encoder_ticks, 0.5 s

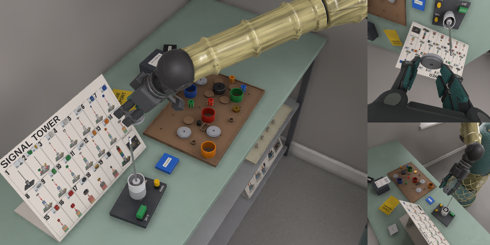R joints 146 -4 49 80 -56 -53 61, 828 208 360, 59 5 -80, -8 100 0, 49. Torso joints 518. Base. Camera 307 757 1122, 37 -57 -74, -84 -54 0
3705,2006,2601,2956,1407,1451,2746,49,518,0,0,2048

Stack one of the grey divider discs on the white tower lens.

3710,1950,2606,2912,1426,1418,2796,39,518,0,0,2048
